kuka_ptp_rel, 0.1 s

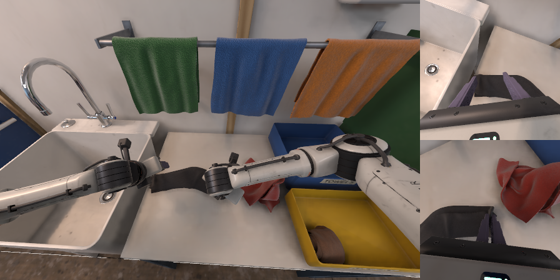R joints 73 17 -105 110 47 -91 139, 418 -66 814, 38 -18 -91, -61 -78 -11, 7. L joints 49 56 -73 130 28 -80 99, 464 215 873, 58 2 -81, 36 -91 23, 76. Torso joints 387. Base. Head 0 45. Camera 151 0 1358, 71 0 -71, 0 -100 0

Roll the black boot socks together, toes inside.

R: PTP_REL {A1 0.32, A2 0.76, A3 0.48, A4 1.08, A5 0.01, A6 0.13, A7 0.16}
R: GRIP(7.7)
L: PTP_REL {A1 -1.70, A2 -0.28, A3 0.81, A4 -0.50, A5 -2.77, A6 2.74, A7 3.53}
